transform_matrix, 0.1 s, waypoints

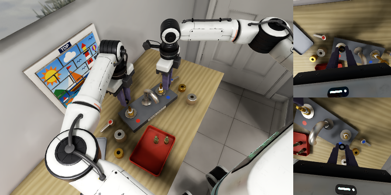R 539 -23 110, -1 0 -100, 52 -86 -1, 23. L 567 174 112, 1 0 -100, 48 -88 0, 24. Base. Camera 174 281 660, 52 -28 -81, -54 -84 -6
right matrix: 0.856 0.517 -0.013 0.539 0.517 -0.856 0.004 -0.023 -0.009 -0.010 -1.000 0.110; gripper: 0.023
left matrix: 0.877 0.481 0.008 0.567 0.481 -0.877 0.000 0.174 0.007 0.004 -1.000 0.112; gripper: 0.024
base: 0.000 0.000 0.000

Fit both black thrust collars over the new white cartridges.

right matrix: 0.891 0.454 -0.004 0.560 0.454 -0.891 0.004 -0.019 -0.001 -0.005 -1.000 0.112; gripper: 0.000
left matrix: 0.818 0.575 -0.002 0.554 0.575 -0.818 -0.001 0.172 -0.002 0.000 -1.000 0.116; gripper: 0.000
